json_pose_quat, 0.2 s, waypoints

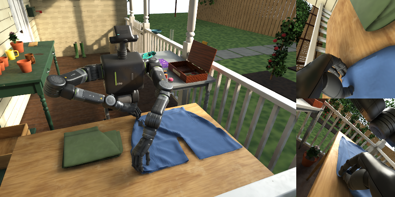R 323 10 22, 3 35 -94, 8 93 35, 0, tips 15 54 119, 28 55 125, 2 59 126, -13 51 122, -28 52 109. L 723 -64 19, 35 11 -93, -31 95 0, 36, tips 15 -22 124, 21 -72 125, 4 -72 125, -12 -73 122, -27 -75 109. Base. Camera 1336 -247 756, -82 28 -50, 32 95 0
{"right": {"position": [0.323, 0.010, 0.022], "rotation": [0.007, 0.044, 0.983, 0.176], "gripper": 0.000, "thumb": [0.015, 0.054, 0.119], "index": [0.028, 0.055, 0.125], "middle": [0.002, 0.059, 0.126], "ring": [-0.013, 0.051, 0.122], "little": [-0.028, 0.052, 0.109]}, "left": {"position": [0.723, -0.064, 0.019], "rotation": [0.186, -0.154, 0.970, 0.029], "gripper": 0.036, "thumb": [0.015, -0.022, 0.124], "index": [0.021, -0.072, 0.125], "middle": [0.004, -0.072, 0.125], "ring": [-0.012, -0.073, 0.122], "little": [-0.027, -0.075, 0.109]}, "base": [0.000, 0.000, 0.000]}

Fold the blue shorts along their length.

{"right": {"thumb": [0.021, 0.076, 0.104], "index": [0.019, 0.036, 0.116], "middle": [0.005, 0.046, 0.120], "ring": [-0.013, 0.051, 0.121]}, "left": {"position": [0.723, -0.064, 0.016], "thumb": [0.015, -0.021, 0.124], "index": [0.021, -0.073, 0.125], "middle": [0.004, -0.073, 0.125], "ring": [-0.012, -0.074, 0.122]}}
